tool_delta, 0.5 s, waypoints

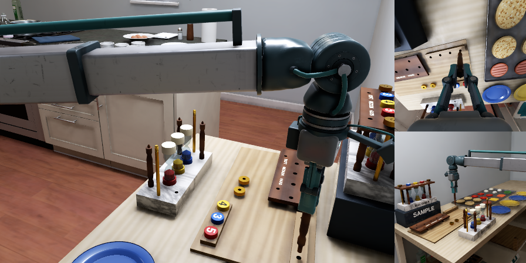R 189 330 436, 1 100 0, -51 0 -86, 12. Base. Camera 488, 1 43 90, 100 -1 0

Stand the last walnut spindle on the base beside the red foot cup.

R311473478500500500488
